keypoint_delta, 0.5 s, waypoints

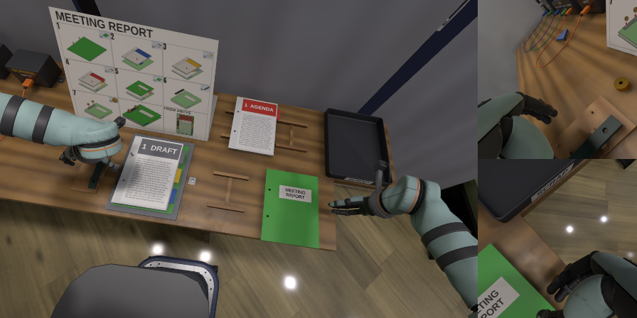R 337 603 150, -76 64 10, 64 77 -8, 20, tips 13 23 104, 18 55 105, 4 56 105. L -325 617 254, 0 100 0, 100 0 -9, 81, tips 13 10 103, 18 -89 104, 3 -90 105. Base. Camera 679, 11 90 42, 99 -12 0

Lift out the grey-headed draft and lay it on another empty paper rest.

R460490520507509499493491501t500503500i500497500m500498500 L500500499499500501499499501t500500500i500500500m500500500
